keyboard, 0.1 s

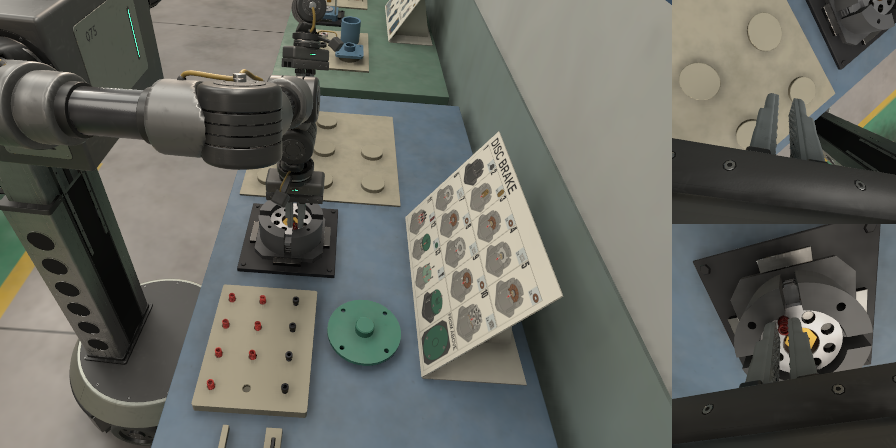R -42 683 702, 0 100 0, -100 0 4, 10. L -42 583 1026, -2 90 -44, -74 -31 -60, 12. Base. Camera 769, 4 70 71, 100 -6 0

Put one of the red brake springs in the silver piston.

R> z15
